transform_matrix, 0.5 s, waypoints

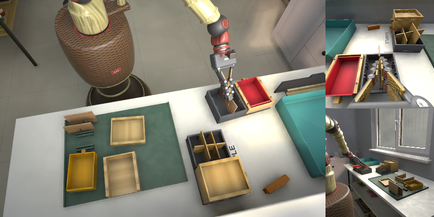R 695 307 91, 73 -22 -65, -28 -96 0, 3. Camera 939 -174 853, -40 25 -88, 55 84 -1
matrix: 0.622 -0.284 0.730 0.695 -0.184 -0.959 -0.216 0.307 0.761 0.000 -0.649 0.091; gripper: 0.003

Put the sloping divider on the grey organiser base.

matrix: 0.622 -0.283 0.731 0.694 -0.184 -0.959 -0.215 0.307 0.762 0.000 -0.648 0.084; gripper: 0.000
